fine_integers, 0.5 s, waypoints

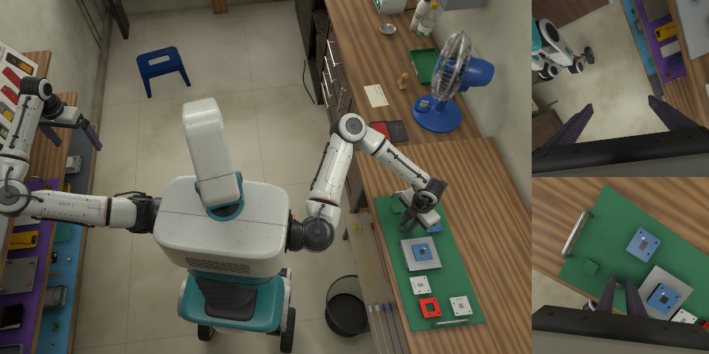R 243 -564 855, 0 -1 -100, -79 -61 0, 21. L 286 540 1098, 0 0 -100, 0 100 0, 128. Base. Camera -359 -191 2139, 50 9 -86, 14 -99 -3
24280,-56426,85473,28175,-13805,64,2053,28609,53996,109849,2,-31416,-2,12800,0,0,0

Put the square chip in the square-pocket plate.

23791,-55578,85497,31402,398,-14,2053,28612,53997,109852,2,-31416,-1,12800,-20,11,3
